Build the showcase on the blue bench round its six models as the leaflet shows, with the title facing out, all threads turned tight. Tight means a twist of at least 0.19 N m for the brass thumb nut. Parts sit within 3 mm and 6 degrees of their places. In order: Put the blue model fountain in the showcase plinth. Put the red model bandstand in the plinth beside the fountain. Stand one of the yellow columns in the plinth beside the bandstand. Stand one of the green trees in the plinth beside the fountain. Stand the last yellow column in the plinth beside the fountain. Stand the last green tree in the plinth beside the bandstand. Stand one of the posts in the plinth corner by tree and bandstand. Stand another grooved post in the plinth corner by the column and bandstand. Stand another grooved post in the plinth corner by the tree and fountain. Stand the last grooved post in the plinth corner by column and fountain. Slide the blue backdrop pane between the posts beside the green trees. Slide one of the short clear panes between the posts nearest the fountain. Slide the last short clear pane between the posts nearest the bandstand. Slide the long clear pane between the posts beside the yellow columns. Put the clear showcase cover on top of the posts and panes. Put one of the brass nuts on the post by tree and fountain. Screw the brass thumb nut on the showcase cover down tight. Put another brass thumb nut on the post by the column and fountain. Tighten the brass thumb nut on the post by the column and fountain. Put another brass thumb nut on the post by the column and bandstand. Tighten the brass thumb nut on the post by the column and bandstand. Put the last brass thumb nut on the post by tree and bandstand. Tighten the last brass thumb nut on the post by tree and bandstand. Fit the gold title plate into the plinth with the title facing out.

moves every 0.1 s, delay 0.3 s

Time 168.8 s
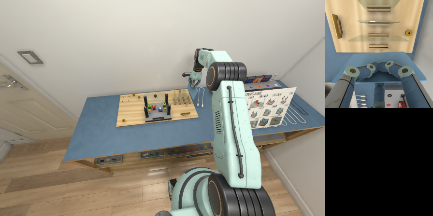C553 R561637418500600500536500593000t500493646i506503644m492506646e556556333 E493553

R444481485501468500500
R442492485500466500500
R441497484500465499500
R442500484501465499500
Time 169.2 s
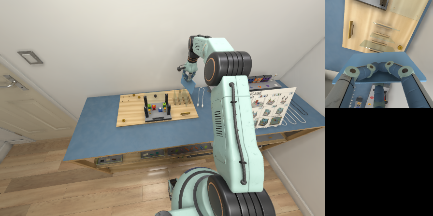C553 R542622413500600502499498600000t500493646i506503644m492506646e547544326 E493553

R442500484501465499500
R442500484501466499500
R443500485501467499500
R447500485501468499500
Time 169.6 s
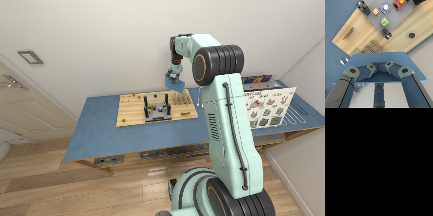C553 R516622406501600504447497585000t500493646i506503644m492506646e535540321 E493553

R455501488501473499500
R469505491500481499500
R481510495500489500500t500513492m520486485
R491508498500495501500
